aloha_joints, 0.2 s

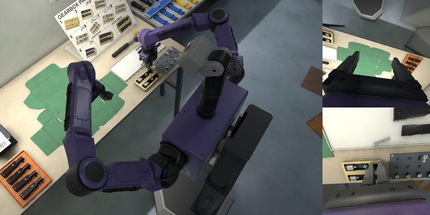R joints 102 56 69 104 -60 -92 -107, 504 -255 53, 2 0 -100, 1 -100 0, 12. L joints 152 44 54 107 96 111 -166, 427 189 310, 0 0 -100, 0 100 0, 94. Torso joints 688. Base. Camera -108 499 1260, 29 -41 -86, -82 -57 0
[2.647, 0.761, 0.938, 1.866, 1.679, 1.930, -2.904, 1.00, 1.782, 0.979, 1.199, 1.817, -1.039, -1.598, -1.868, 0.12, 0.688, 0.000, 0.000, 0.000]

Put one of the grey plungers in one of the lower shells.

[2.646, 0.764, 0.937, 1.869, 1.679, 1.928, -2.902, 1.00, 1.718, 0.913, 1.228, 1.580, -1.004, -1.603, -2.131, 0.12, 0.688, 0.000, 0.000, -0.001]
